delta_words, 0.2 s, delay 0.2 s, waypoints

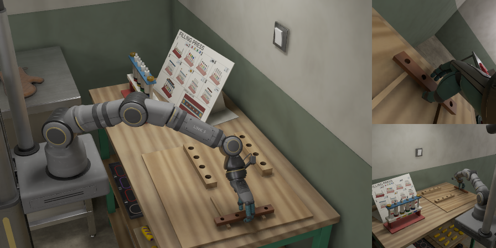R 183 1048 1121, 0 100 0, 32 0 -95, 40, tips 12 13 104, 18 66 105, 4 65 105. Base. Camera 1085, 0 54 84, 100 0 0

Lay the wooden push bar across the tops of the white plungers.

R down 2 close 8t501505500i500495500m500496500 B500499500
